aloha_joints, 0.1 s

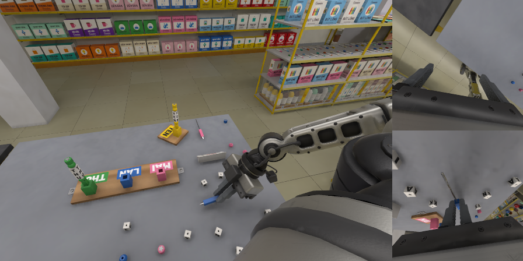R joints 75 99 -118 132 -89 29 130, 254 -262 39, 22 54 -82, -93 37 0, 11. L joints 99 78 -93 110 -86 95 -147, 385 371 202, 0 0 -100, 0 -100 0, 110. Torso joints 468. Base. Camera 105 -53 500, 59 -48 -65, -63 -78 0
[1.726, 1.354, -1.615, 1.920, -1.502, 1.661, -2.572, 1.00, 1.315, 1.732, -2.067, 2.312, -1.550, 0.513, 2.263, 0.10, 0.468, 0.000, 0.000, 0.000]

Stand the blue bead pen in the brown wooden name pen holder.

[1.726, 1.355, -1.615, 1.920, -1.502, 1.661, -2.572, 1.00, 1.352, 1.612, -1.980, 2.331, -1.673, 0.699, 2.441, 0.00, 0.468, 0.000, 0.000, 0.000]
